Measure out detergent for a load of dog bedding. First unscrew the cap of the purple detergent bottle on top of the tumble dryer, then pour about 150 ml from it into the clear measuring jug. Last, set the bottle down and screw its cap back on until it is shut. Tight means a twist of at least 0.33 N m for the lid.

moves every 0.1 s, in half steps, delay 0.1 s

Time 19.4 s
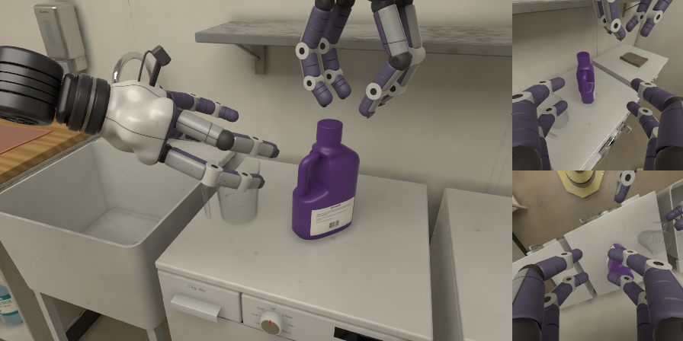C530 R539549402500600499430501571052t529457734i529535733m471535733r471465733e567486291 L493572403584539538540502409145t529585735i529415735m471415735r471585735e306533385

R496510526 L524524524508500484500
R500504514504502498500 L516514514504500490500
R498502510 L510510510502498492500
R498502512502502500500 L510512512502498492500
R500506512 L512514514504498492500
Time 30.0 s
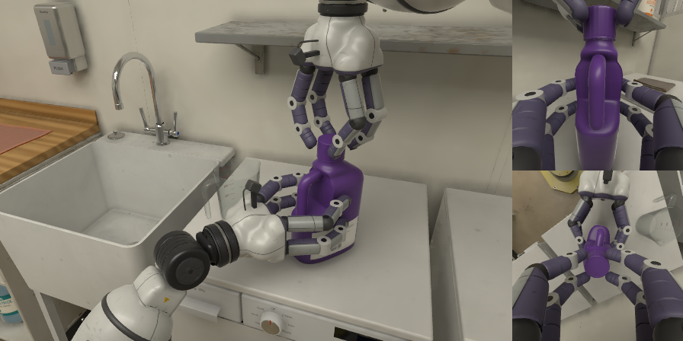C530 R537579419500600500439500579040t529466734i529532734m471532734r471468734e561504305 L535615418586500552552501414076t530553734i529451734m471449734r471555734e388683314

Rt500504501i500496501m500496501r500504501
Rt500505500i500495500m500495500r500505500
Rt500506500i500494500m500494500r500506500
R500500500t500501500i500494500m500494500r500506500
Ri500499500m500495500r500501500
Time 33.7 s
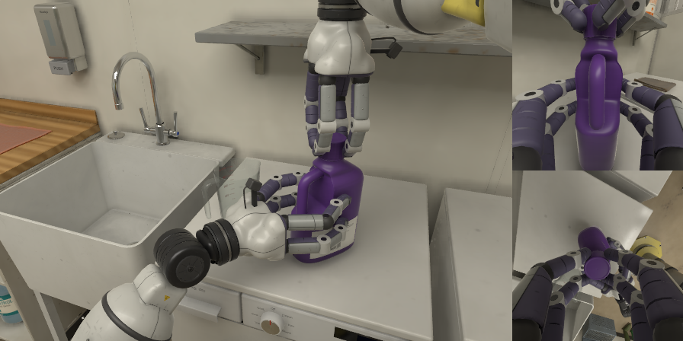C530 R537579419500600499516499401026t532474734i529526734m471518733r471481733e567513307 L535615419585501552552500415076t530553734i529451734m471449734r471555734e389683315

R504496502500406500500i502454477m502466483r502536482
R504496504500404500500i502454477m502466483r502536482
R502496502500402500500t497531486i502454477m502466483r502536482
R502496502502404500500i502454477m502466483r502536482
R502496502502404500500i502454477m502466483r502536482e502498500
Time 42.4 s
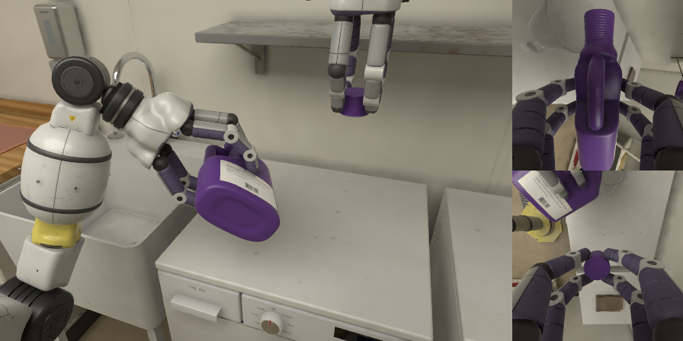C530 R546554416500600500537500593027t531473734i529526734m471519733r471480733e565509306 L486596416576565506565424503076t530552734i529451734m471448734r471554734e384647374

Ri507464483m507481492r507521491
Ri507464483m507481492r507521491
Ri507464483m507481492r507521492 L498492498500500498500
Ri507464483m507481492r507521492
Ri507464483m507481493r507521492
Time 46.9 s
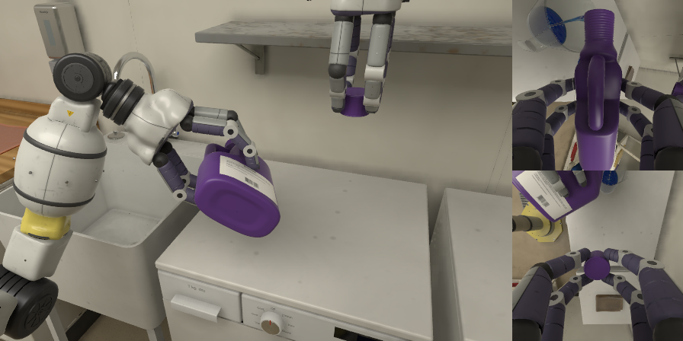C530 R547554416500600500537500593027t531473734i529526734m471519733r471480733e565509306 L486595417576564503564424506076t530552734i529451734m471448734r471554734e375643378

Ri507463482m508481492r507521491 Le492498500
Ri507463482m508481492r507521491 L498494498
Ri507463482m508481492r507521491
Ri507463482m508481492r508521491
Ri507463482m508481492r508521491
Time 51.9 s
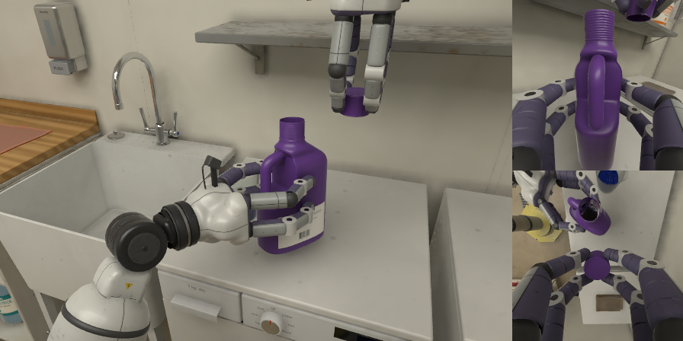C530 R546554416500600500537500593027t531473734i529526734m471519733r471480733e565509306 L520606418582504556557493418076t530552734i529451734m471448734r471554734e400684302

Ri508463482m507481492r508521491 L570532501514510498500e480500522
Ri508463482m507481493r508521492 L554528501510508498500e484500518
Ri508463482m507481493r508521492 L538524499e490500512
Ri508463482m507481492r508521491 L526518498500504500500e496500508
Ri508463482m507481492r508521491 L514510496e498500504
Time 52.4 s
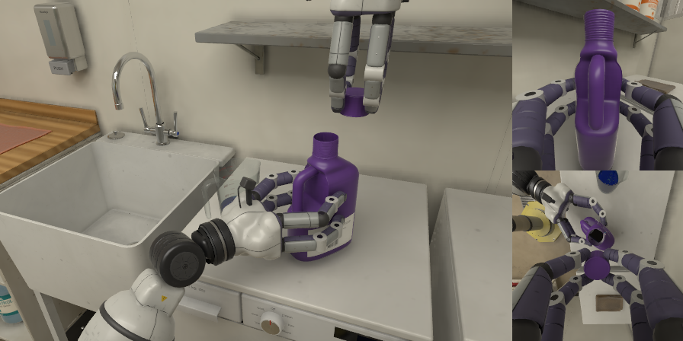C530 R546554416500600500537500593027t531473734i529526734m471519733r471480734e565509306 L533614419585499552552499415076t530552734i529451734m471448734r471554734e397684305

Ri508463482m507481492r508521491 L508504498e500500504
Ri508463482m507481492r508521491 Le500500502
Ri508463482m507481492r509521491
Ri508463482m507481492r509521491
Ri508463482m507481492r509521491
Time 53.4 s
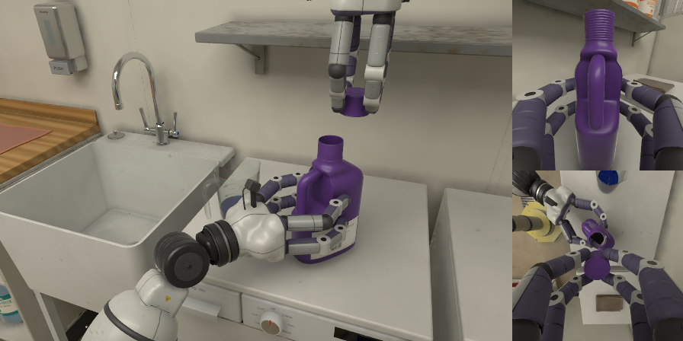C530 R546554416500600500537500593027t531473734i529526734m471519733r471480733e565509306 L535615418586500552552499414076t530552734i529451734m471448734r471554734e397684305

Ri508463482m507481492r509521491
Ri508463482m507481492r509521491
Ri508463482m507481492r509521491
Ri508463482m507481492r509521491
Ri508463482m507481492r509521491
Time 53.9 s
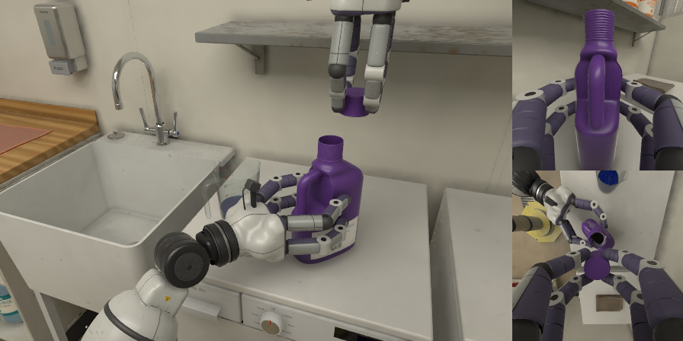C530 R546554416500600500537500593027t531473734i529526734m471519733r471480733e565509306 L535615418586500552552499414076t530552734i529451734m471448734r471554734e397684305

R502500498i508463482m507481492r509521491 L500504500502500502500t500483497i500525495m500525495r500476496
R504500494i508463482m507481492r509521491 L500502500t499500500i500501500m500501500r500499500
R510500486i508463482m507481492r509521491 Lt500502500i500498500m500498500r500502500
R518500478i508463482m507481492r509521491 Lt500503500i500496500m500496500r500503500
R527498468t497526489i508461481m507479491r509523490 Lt500508500i500487500m500490500r500508500
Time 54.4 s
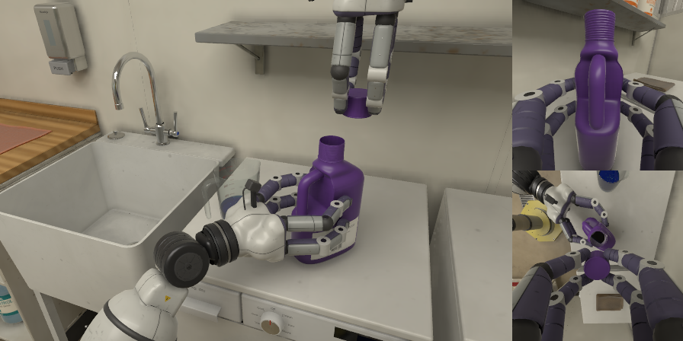C530 R549554413501600500537500593027t531473734i529526734m471519733r471480733e571508303 L535615418586500551551501414083t530557734i529448734m471445734r471559734e396684306

R533498461t497529487i508457478m507475489r508527488 Lt500523500i500472500m500475500r500522500
R537500455t496532485i508453475m507470486r508532485e571490461 Lt500534500i500467500m500469500r500533500
R539500453t496533484i508451473m507468485r508533484 Lt500522500r500521500
R539498451i508452474m507469485r508533484 L498496498t500508500
R539498453i508452474m507469485r508533484 L492492496i500497500m500497500
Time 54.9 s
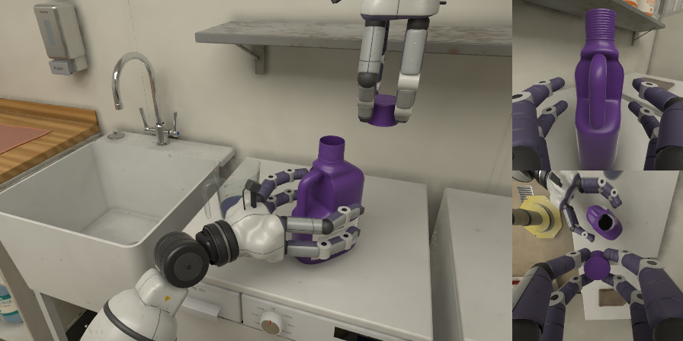C530 R558554401501600501537498593026t530474734i529526734m471519733r471481733e590506292 L535615418586500551551500414150t530589734i529413735m471413735r471589735e396684306

R539500453i508452474m507469485r508533484 L484486490r500499500
R537500453i508452474m507469485r508533484 L474478484
R533500459i508452474m507469485r508533484e539494467 L464468477e494504486
R529500467i508452474m507469485r509533484e527480466 L452456473
R520498474i508452474m507469485r509533484e517478472 L445452469
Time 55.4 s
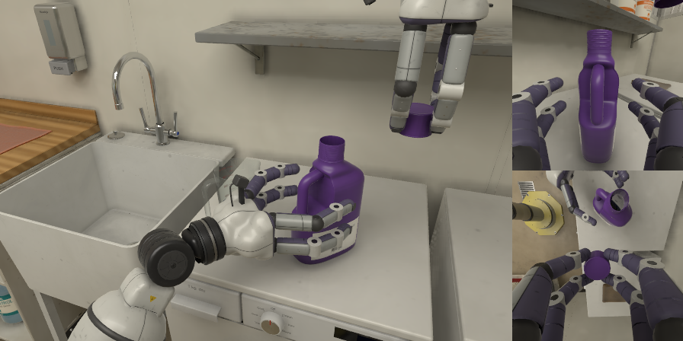C530 R567555389500600501536499593026t530474734i529526734m471519733r471481733e603504282 L527608413586500552552501414151t530588735i529412735m471412735r471588735e394685303

R512498484i508452474m507469485r509533484e508488484 L443450467
R506500490t496531485i508455476m507472487r509530486 L443452471
Rt497525489i509462481m508479492r509522491 L442456481
Rt497524490i508464483m507481493r509520492 L440464497500498500500
Ri508464482m507481492r509520491 L436472513e474498522
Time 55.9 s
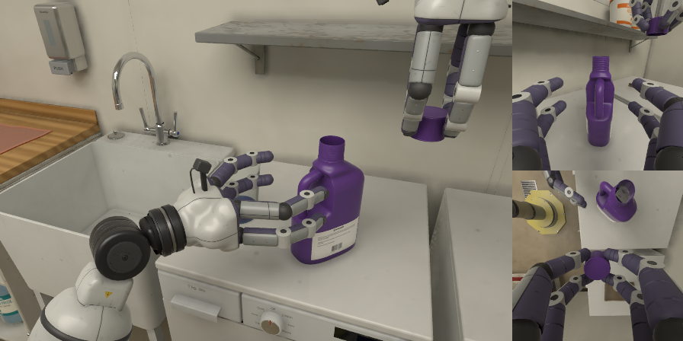C530 R569554387500600500537500593027t530473734i529526734m471519733r471480733e605502279 L510596407585500552552500415151t530588735i529412735m471412735r471588735e389685305

Rt497524490i508463482m507481492r509520491 L433484531498496502500
Ri508463482m507481492r509520492 L433492547498496504500
Ri508463482m507481492r509521491 L431496559498494504500
Ri508463482m507481492r509521491 L431500561498494504500e461492541
Ri508463482m507481492r509521491 L433500561498494504500e465490535
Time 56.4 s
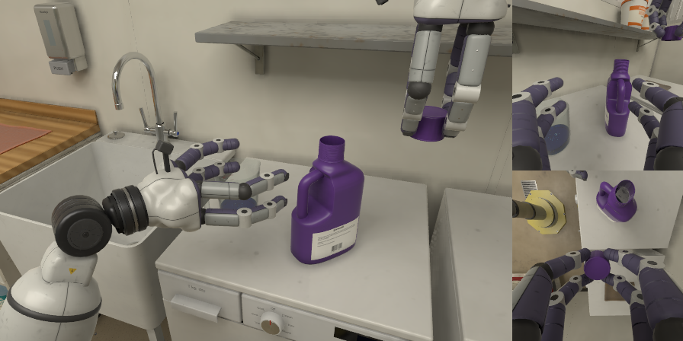C530 R569554387500600500537500593027t531473734i529526734m471519733r471480733e605503279 L492594419583504555555500417150t530588735i529412735m471412735r471588735e378684315

Ri508463482m507481492r509521491 L431500563496492504500
Ri508463482m507481492r509521491 L433500561496492504500
Ri508463482m507481492r509521491 L433500559498492504500e463488533
Ri508463482m507481492r509521491 L443500551498492504500e471490527
Ri508463482m507481492r509521491 L453500543e478492522
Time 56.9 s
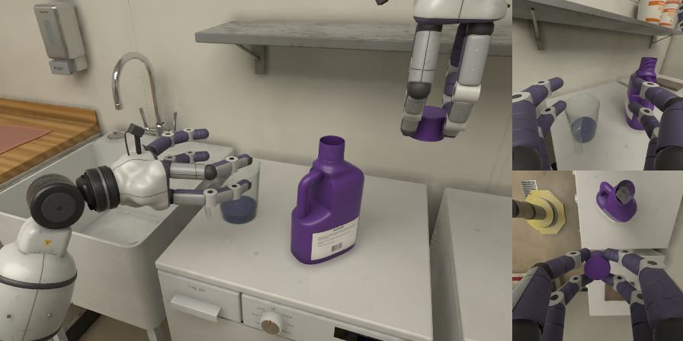C530 R569554387500600500537500593027t531473734i529526734m471519733r471480733e605502279 L475594434581508559559500419150t530588735i529412735m471412735r471588735e369681324

Ri508463482m507481492r509521491 L463500533498494502500e486494514
Ri508463482m507481492r509521491 L476500520e494496508
Ri508463482m507481492r509521491 L488500510500496502500
Ri508463482m507481492r509521491
Ri508463482m507481492r509521491 L500500502
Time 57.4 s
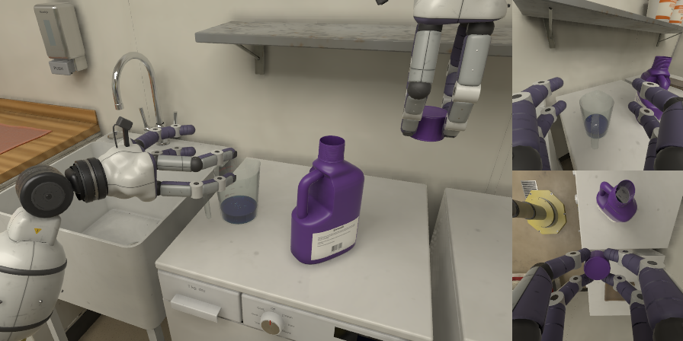C530 R569554387500600500537500593027t531473734i529526734m471519733r471480733e605503279 L468594441579510561561500421150t530588735i529412735m471412735r471588735e364679328

Ri508463482m507481492r509521491
Ri509463482m507481492r509521491
Ri509463482m508481492r509521491
Ri509463482m508481492r509521491
Ri509463482m508481492r509521491 L500502500
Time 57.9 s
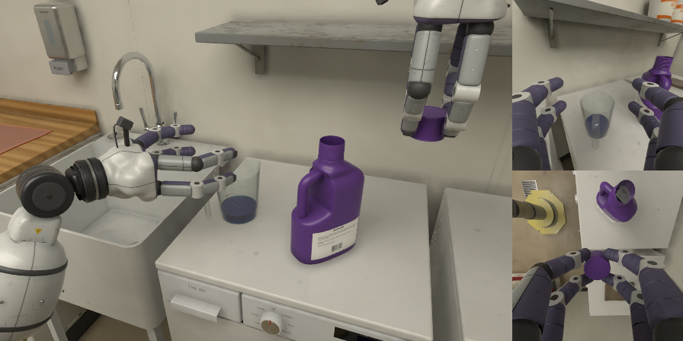C530 R569554387500600500537500593027t531473734i529526734m471519733r471480733e605503279 L468594441578510561562500421150t530588735i529412735m471412735r471588735e364679328

Ri509463482m508481492r509521491
Ri509463482m508481492r509521491 L502502502
Ri509463482m508481492r509521491
Ri509463482m508481492r509521491 L500500500
Ri509463482m508481492r509521491
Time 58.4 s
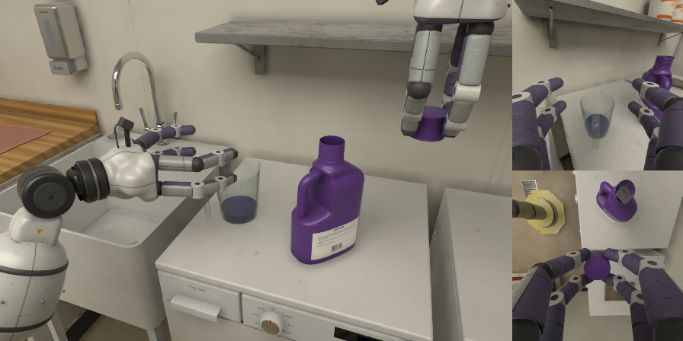C530 R569554387500600500537500593027t531473734i529526734m471519733r471480733e605503279 L468595441578510561561500421150t530588735i529412735m471412735r471588735e364679328

Ri509463482m508481492r509521491 L504506502
Ri509463482m508481492r508521491 L510512508
Ri509463482m508481492r508521491 L520522516
Ri509463482m508481492r508521491 L528532521
Ri509463482m508481492r508521491 L536542527e520506486
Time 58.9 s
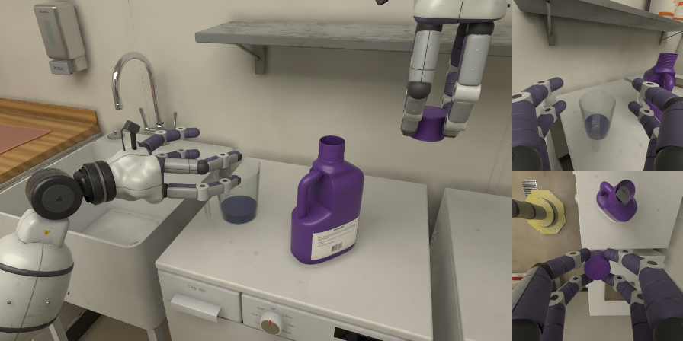C530 R569554387500600500537500593027t531473734i529526734m471519733r471480733e605502279 L472599444579510561561500421150t530588735i529412735m471412735r471588735e365680327

Ri509463482m508481492r508521491 L537548531e524506484
Ri509463482m508481491r508521491 L535550529e518506482
Ri509463482m508481491r508521491 L530552525e512508480
Ri509463482m508481492r508521491 L522554516e506510476
Ri509463482m508481492r508521491 L516554512e500510474
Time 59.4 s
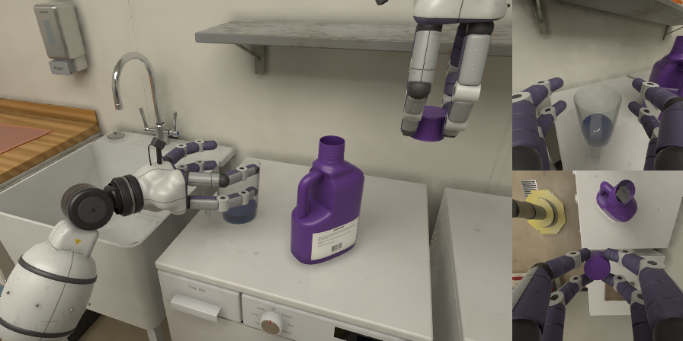C530 R569554387500600500537500593027t530473734i529526734m471519733r471480733e605502279 L481612451579510561561500421150t530588735i529412735m471412735r471588735e369681323

Ri509463482m508481492r508521491 L512558510t500496501i500506501m500506501r500494501e496508474
Ri509463482m508481492r508521491 L510554508t500495500i500505500m500504500r500495500e494508474
Ri509463482m508481492r509521491 L508548506t500497500i500504500m500504500r500496500
Ri509463482m508481492r509521491 L508540504t500494500i500509500m500509500r500491500
Ri509463482m508481492r509521491 L506530504t500499500i500503500m500503500r500497500
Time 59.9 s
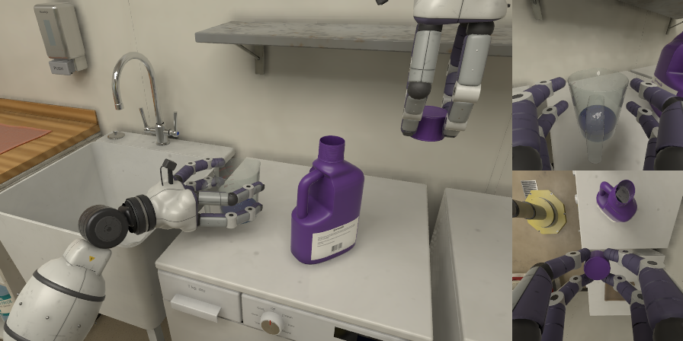C530 R569554387500600500537500593027t530473734i529526734m471519733r471480733e605502279 L484626453579510561561500421138t530583735i529419735m471418735r471581735e367683317

Ri509463482m508481492r509521491 L502518502t500498500
Ri509463482m508481492r509521491 Li500503500m500503500r500497500
Ri509463482m508481492r509521491 L500502500t500494500i500512500m500512500r500489500
Ri509463482m508481492r509521491 Lt500499500i500499500m500499500r500502500
Ri509463482m508481492r509521491 Lt500496500i500504500m500504500r500496500
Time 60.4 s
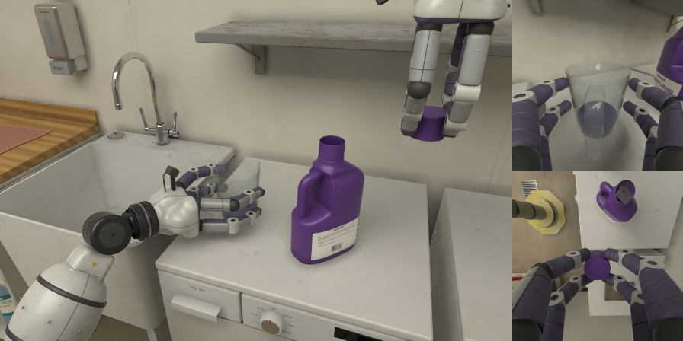C530 R569554387500600500537500593027t530473734i529526734m471519733r471480733e605502279 L484628453578510561561500421125t530578735i529427735m471427735r471573735e367683316

Ri509463482m508481492r509521491 Lt500497500i500504500m500504500r500496500
Ri509463482m508481492r509521491 Lt500496500i500504500m500504500r500496500
Ri509463482m508481492r509521491 Lt500496500i500504500m500504500r500496500
Ri509463482m508481492r509521491 Lt500496500i500504500m500504500r500496500
Ri509463482m508481492r509521491 Lt500496500
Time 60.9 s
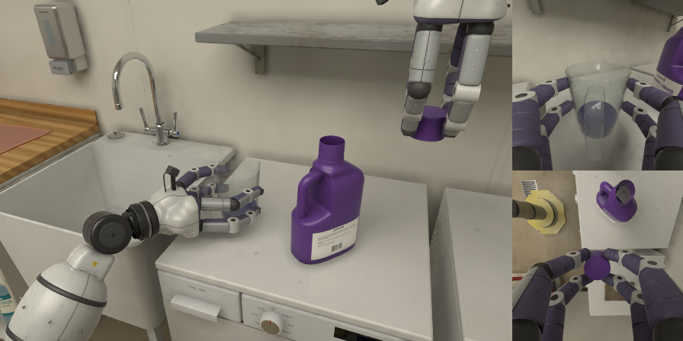C530 R569554387500600500537500593027t530473734i529526734m471519733r471480733e605502279 L484628453578510561562500421116t530572735i529431735m471431735r471569735e367683316

Ri509463482m508481492r509521491 Lt500496500i500505500m500504500r500495500
Ri509463482m508481492r509521491 Lt500496500i500500499m500505500r500495500
Ri509463482m508481492r509521491 Lt500495500r500495500
Ri509463482m507481492r509521491 Lt499500500m500505500r500500499
Ri509463482m507481492r509521491 Lt500498499i500506500m500505499r500496499
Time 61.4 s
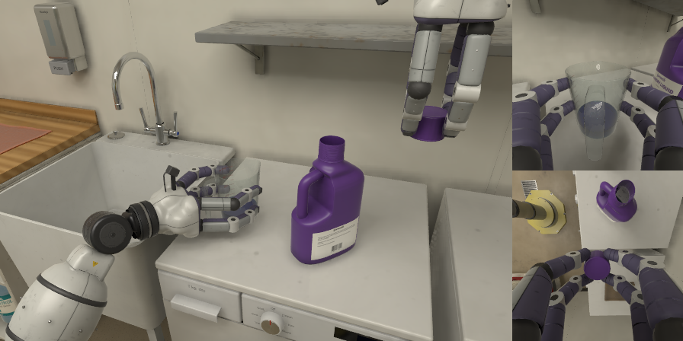C530 R569554387500600500537500593027t530473734i529526734m471519733r471480733e605502279 L484628453578510561561500421111t530568735i529431734m471435735r471565735e367683316

Ri509463482m507481492r509521491 Lt500492499i500515499m500513498r500487498
Ri509463482m507481492r509521491 Lt500485498i500522498m500520497r500479497
Ri509463482m507481492r509521491 Lt500485499i500522498m500521498r500478498
Ri509463482m507481492r509521491 Li500521498m500520498r500478498
Ri509463482m507481492r509521491 Lm500520497
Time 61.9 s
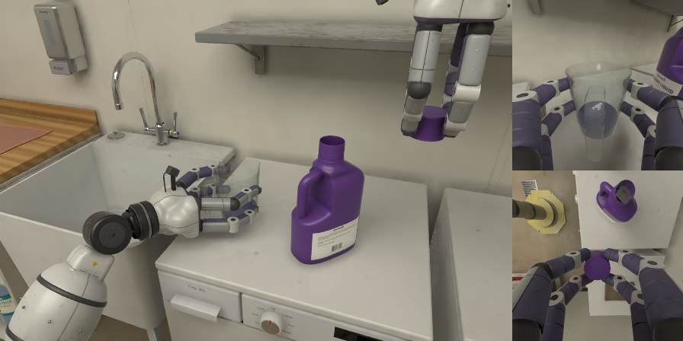C530 R569554387500600500537500593027t530473734i529526734m471519733r471480733e605502279 L484628453578510561561500421106t530566734i529434734m471437735r471563734e367683316

Ri509463482m507481492r509521491
Ri509463482m507481492r509521491
Ri509463482m507481492r509521491
Ri509463482m507481492r509521491
Ri509463482m507481492r509521491
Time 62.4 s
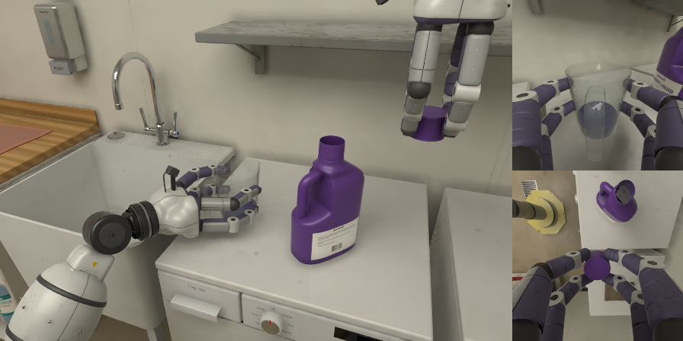C530 R569554387500600500537500593027t530473734i529526734m471519733r471480733e605502279 L484628453578510561562500421106t530566734i529434734m471437734r471563734e367683316

Ri509463482m507481492r509521491
Ri509463482m507481492r509521491
Ri509463482m507481492r509521491
Ri509463482m507481492r509521491
Ri509463482m507481492r509521491
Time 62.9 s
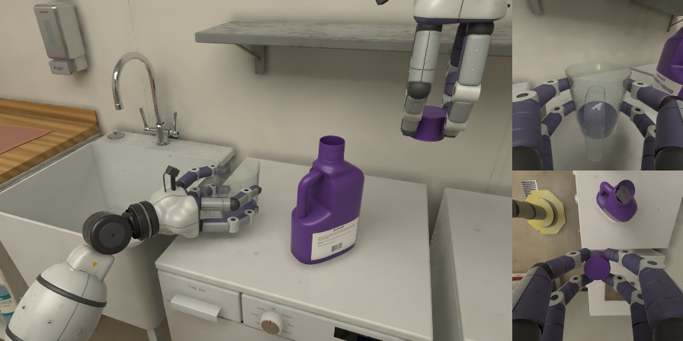C530 R569554387500600500537500593027t530473734i529526734m471519733r471480733e605502279 L484628453578510561561500421106t530566734i529434734m471437734r471563734e367683316

Ri509463482m507481492r509521491
Ri509463482m507481492r509521491 L500498500
Ri509463482m507481492r509521491 L500492500
Ri509463482m507481492r509521491 L500484500
Ri509463482m507481492r509521491 L500472500
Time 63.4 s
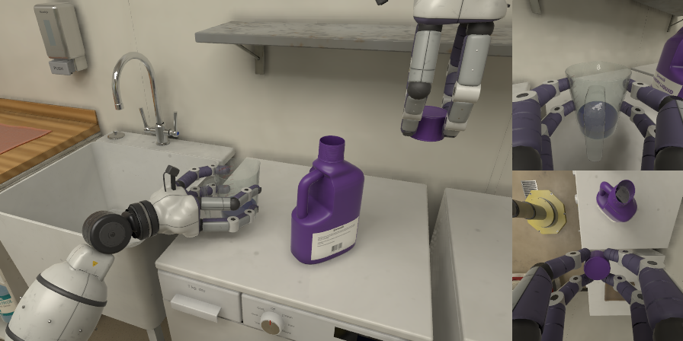C530 R569554387500600500537500593027t530473734i529526734m471519733r471480733e605502279 L484627453578510561562500421106t530566734i529434734m471437734r471563734e367683317

Ri509463482m507481492r509521491 L500460494500504502500e508494524
Ri509463482m507481492r509521491 L502446488500506502500e503488536
Ri509463482m507481492r509521491 L504436480498510504500e493482552
Ri509463482m507481492r509521491 L504426474498514506500e487474566
Ri509463482m507481492r509521491 L505422468498520508500e479466580
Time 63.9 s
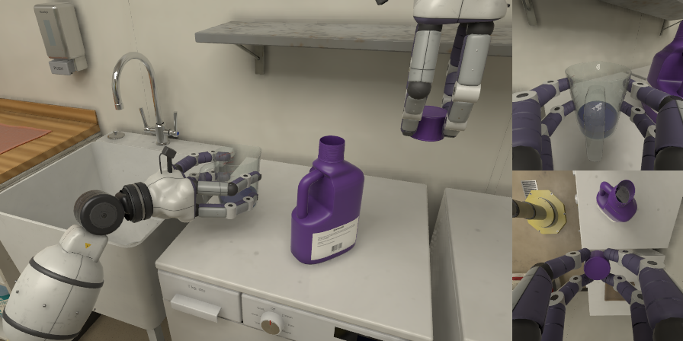C530 R569554387500600500537500593027t530473734i529526734m471519733r471480733e605502279 L485613449582513556556501417106t530566734i529434734m471437734r471563734e367679328

Ri509463482m507481492r509521491 L507420462498524508500e472458590
Ri509463482m507481492r509521491 L509424458498528510500e470452593
Ri509463482m507481492r509521491 L509424454498530510500e474444596
Ri509463482m507481492r509521491 L509430456496530510500e478442592
Ri509463482m507481492r509521491 L507438458496530510500e484440586
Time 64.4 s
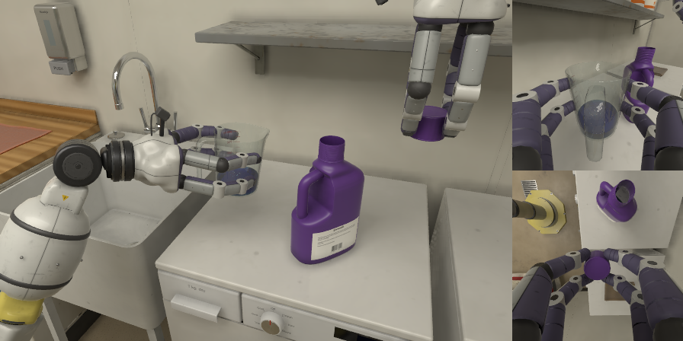C530 R569554387500600500537500593027t530473734i529526734m471519733r471480733e605502279 L488594437591522535536502407106t530566734i529434734m471437734r471563734e361667351

Ri509463482m507481492r509521491 L507442460498530510500e493440582
Ri509463482m507481492r509521491 L509444460498530510500e499438578
Ri509463482m507481492r509521491 L511444462496530512500e507434578
Ri509463482m507481492r509521491 L511448466496526514500e513432574
Ri509463482m507481492r509521491 L513452472498522514500
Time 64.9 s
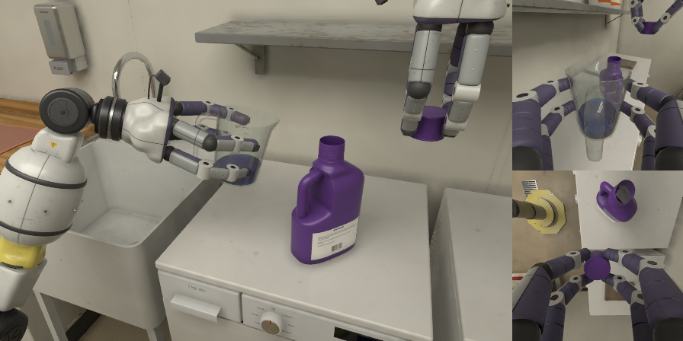C530 R569554387500600500537500593027t530473734i529526734m471519733r471480733e605502279 L490580425594533511511502401106t530566734i529434734m471437734r471563734e362650372

Ri509463482m507481492r509521491 L516452476498518516500
Ri509463482m507481492r509521491 L520458484498514520500
Ri509463482m507481492r509521491 L522462488500508522500
Ri509463482m507481492r509521491 L524466492500504524500
Ri509463482m507481492r509521491 L526472496500502526500e541418553
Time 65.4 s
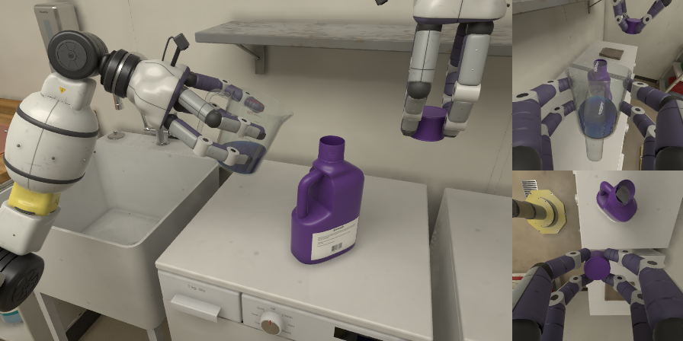C530 R569554387500600500537500593027t530473734i529526734m471519733r471480733e605502280 L495570420586550501500501400106t530566734i529434734m471437734r471563734e369628389

Ri509463482m507481492r509521491 L528474501502500526500e535412551
Ri509463482m507481492r509521491 L530476499502500526500e517402550
Ri509463482m507481492r509521491 L526482498502500526500e503396546
Ri509463482m507481492r509521491 L528482499502500526500e503392542
Ri509463482m507481492r509521491 L530488501502500526500e509396534
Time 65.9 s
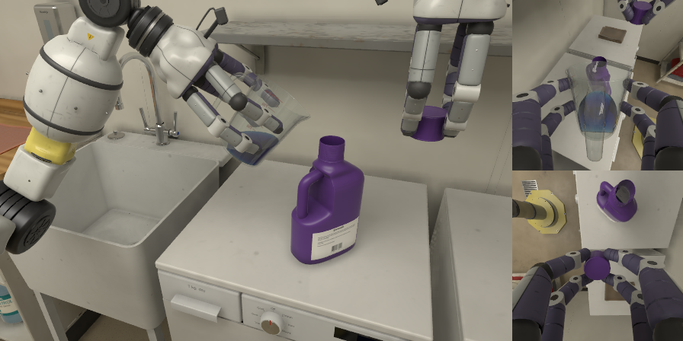C530 R569554387500600500537500593027t530473734i529526734m471519733r471480733e605502279 L502566420571571501499502400106t530566734i529434734m471437734r471563734e375601402

Ri509463482m507481492r509521491 L532490499502500524500e515400528
Ri509463482m507481492r509521491 L530492499502500524500e518404522
Ri509463482m507481492r509521491 L526494498502500522500e516412516
R500500500i509463482m507481492r509521491 L524494498502500518500e518426510
Ri509463482m507481492r509521491 L520498498502500514500e516442506
